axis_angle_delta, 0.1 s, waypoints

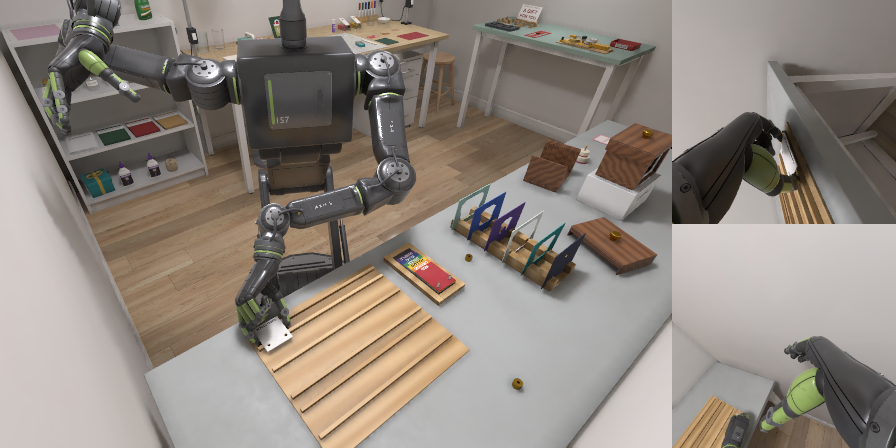R 351 -367 408, 61 47 -64, 56 -83 -7, 96, tips 15 -12 123, 21 106 124, 4 106 125, -13 107 122, -28 104 102. L 562 -125 13, 65 35 -67, -46 89 1, 36, tips 14 -12 124, 15 -83 125, 6 -43 71, -10 -40 63, -21 -40 57. Base. Camera 1058 -84 683, -76 14 -63, 18 98 1

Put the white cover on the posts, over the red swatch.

right position: 0.0 -0.1 0.0; rotation: -0.58 0.32 -0.75 1.0
left position: 0.0 0.2 1.5; rotation: -0.45 -0.90 0.02 0.8; gripper: 3.2; thumb: 0.2 -0.2 0.0; index: 0.0 0.3 0.0; middle: 0.0 0.0 0.0; ring: 0.0 0.0 0.0; little: 0.1 0.1 0.1
base: 0.0 0.0 0.0
